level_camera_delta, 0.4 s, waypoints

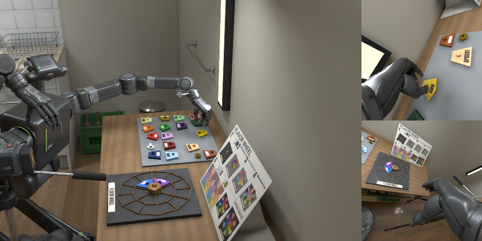R -482 603 1272, -1 100 1, 96 1 -28, 96, tips 15 -12 123, 21 106 124, 4 106 125, -13 107 122, -28 104 102. L 98 918 1887, -1 100 -1, -84 -1 54, 16, tips 15 -25 124, 15 -69 125, 7 -43 74, -10 -40 66, -21 -40 59. Base. Camera 997, -1 43 90, 100 1 0

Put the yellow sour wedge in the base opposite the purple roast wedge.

R500500500500500500500t500500500 L507516516501498499501t500500500i500500500m500500500r500500499l500500500 B500500500
